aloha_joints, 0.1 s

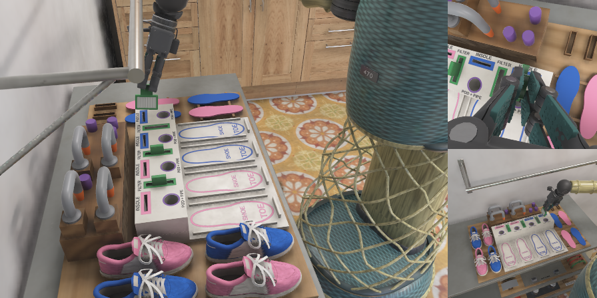R joints 93 67 94 123 -102 -75 78, 702 -281 190, 42 12 -90, -29 -92 -26, 9. Torso joints 567. Base. Camera 971 645 721, -37 -69 -63, -88 47 0
[1.630, 1.166, 1.638, 2.143, -1.784, -1.313, 1.368, 0.08, 0.567, 0.000, 0.000, 0.000]

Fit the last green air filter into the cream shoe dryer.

[1.623, 1.131, 1.631, 2.166, -1.804, -1.293, 1.438, 0.00, 0.568, 0.000, 0.000, 0.000]
